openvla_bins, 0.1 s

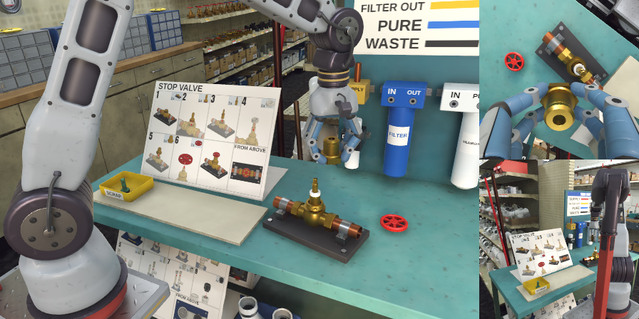R 194 -13 769, 8 90 43, -99 11 -3, 27, tips 20 -21 145, 18 22 146, -18 21 145, -18 -21 145. Camera 514, -7 -90 -43

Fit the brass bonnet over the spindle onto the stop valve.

118 129 120 128 126 127 26 128 128 128 128 128 128 128 128 128 128 128 128
